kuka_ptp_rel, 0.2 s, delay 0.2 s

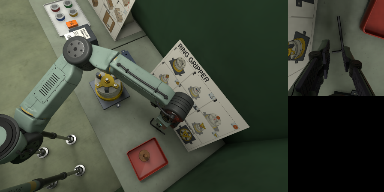R joints -34 109 85 94 -109 -93 9, 730 -136 87, 0 0 -100, -94 -34 0, 23. Torso joints 616. Base. Camera 537 -190 760, 24 27 -93, 90 -42 11

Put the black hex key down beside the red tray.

PTP_REL {A1 0.23, A2 -0.91, A3 0.84, A4 1.01, A5 1.10, A6 1.33, A7 -3.28}
GRIP(19.0)
